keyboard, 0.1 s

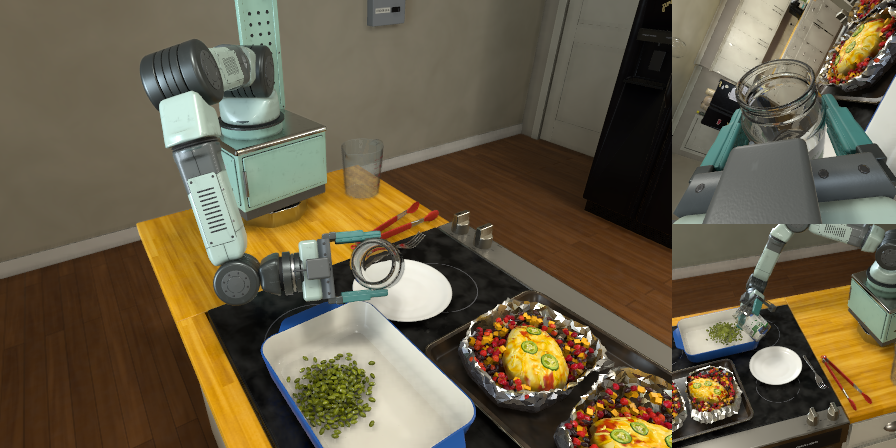R 56 442 605, 99 -3 11, 9 77 -64, 84. Camera 611, -1 52 86, 100 2 0

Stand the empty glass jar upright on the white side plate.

> d7 w12 k4 q1 x10
